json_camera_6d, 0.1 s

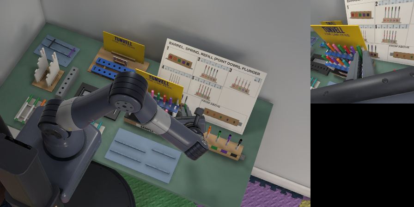R 111 26 1653, -9 -52 85, 100 -5 8, 6. Base. Camera 1689, 4 -51 -86
{"arm": {"position": [0.111, 0.026, 1.653], "rotation": [0.000, -0.851, -0.525, 0.996, -0.049, 0.079], "gripper": 0.006}, "base": [0.000, 0.000, 0.000]}

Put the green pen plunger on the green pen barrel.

{"arm": {"position": [0.154, 0.049, 1.675], "rotation": [0.065, -0.733, -0.677, 0.993, 0.112, -0.026], "gripper": 0.000}, "base": [0.000, 0.000, 0.000]}
